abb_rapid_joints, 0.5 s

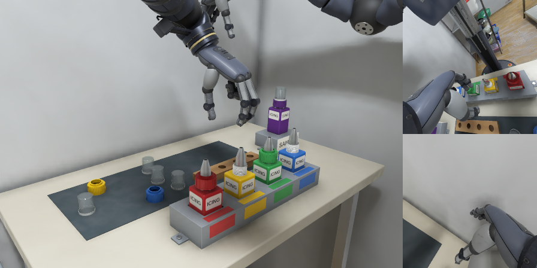R joints 63 26 -40 83 35 -89 32, 680 -190 314, 0 0 -100, 100 0 0, 96, tips 15 -12 123, 21 106 124, 4 106 125, -13 107 122, -28 104 102. L joints 87 12 -108 73 -50 82 70, 452 11 175, 0 0 -100, 95 31 0, 48, tips 15 -15 124, 24 -78 126, 6 -78 125, -10 -41 66, -22 -39 59. Torso joints 832. Camera 21 504 374, 67 -66 -34, -70 -72 0
T_ROB_R: MoveAbsJ [62.7,25.7,-40.2,82.8,35.4,-88.7,31.5], vmax, fine, tool0;
T_ROB_R: g_MoveTo 96.0;
T_ROB_R: Set_thumb [14.9,-12.1,123.1];
T_ROB_R: Set_index [21.1,105.7,124.2];
T_ROB_R: Set_middle [4.0,106.3,125.3];
T_ROB_R: Set_ring [-12.5,106.7,121.6];
T_ROB_R: Set_little [-28.1,104.4,102.2];
T_ROB_L: MoveAbsJ [87.1,12.4,-107.9,73.3,-50.5,81.7,70.0], vmax, fine, tool0;
T_ROB_L: g_MoveTo 48.1;
T_ROB_L: Set_thumb [15.1,-15.3,124.4];
T_ROB_L: Set_index [23.7,-78.4,125.5];
T_ROB_L: Set_middle [6.2,-78.5,125.5];
T_ROB_L: Set_ring [-10.1,-40.6,65.9];
T_ROB_L: Set_little [-21.7,-39.2,59.5];
Set_torso [832.4];

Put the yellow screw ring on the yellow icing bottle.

T_ROB_R: MoveAbsJ [62.7,25.7,-40.2,82.7,35.3,-88.7,31.5], vmax, fine, tool0;
T_ROB_L: MoveAbsJ [82.7,25.2,-107.2,62.6,-46.7,69.1,82.4], vmax, fine, tool0;
T_ROB_L: Set_thumb [15.0,-15.2,124.4];
T_ROB_L: Set_index [23.7,-78.6,125.5];
T_ROB_L: Set_middle [6.8,-78.8,125.5];
T_ROB_L: Set_ring [-10.1,-40.6,65.5];
T_ROB_L: Set_little [-21.3,-39.5,59.4];
